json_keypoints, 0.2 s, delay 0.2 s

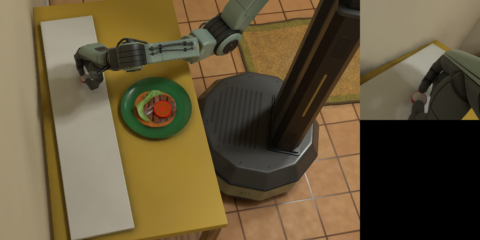R 628 349 38, 24 18 -95, 67 -74 3, 9, tips 22 34 128, 24 72 131, 8 52 84, -13 50 74. Camera 293 1211 1423, 2 -49 -87, -98 -17 8
{"arm": {"points": [599.6, 327.4, 152.0, 618.9, 359.9, 37.2, 638.1, 338.7, 38.0], "thumb": [22.5, 34.2, 128.4], "index": [24.0, 71.8, 130.6], "middle": [7.9, 52.1, 83.7], "ring": [-13.4, 49.6, 74.4]}}

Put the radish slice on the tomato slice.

{"arm": {"points": [599.5, 327.5, 163.6, 619.3, 359.2, 48.8, 637.3, 339.4, 49.5], "thumb": [22.4, 35.1, 127.7], "index": [23.9, 69.2, 129.5], "middle": [7.8, 52.2, 83.7], "ring": [-13.4, 49.2, 75.0]}}
